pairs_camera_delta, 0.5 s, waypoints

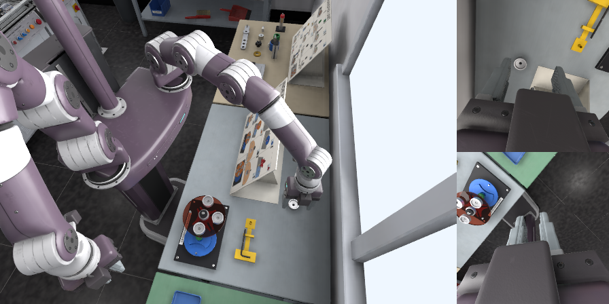R -260 265 561, 4 55 83, -76 56 -34, 23. L 216 165 798, 1 62 79, -100 -7 6, 66. Base. Camera 1737, -3 -55 -84

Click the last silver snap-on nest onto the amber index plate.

R: position x=+0 y=-1 z=+0 rotation rx=+0.0 ry=+0.0 rz=+0.0 | L: position x=+31 y=+11 z=+121 rotation rx=-4.8 ry=+1.0 rz=+0.6 | base forward=+0 left=+0 turn_left=+0.0
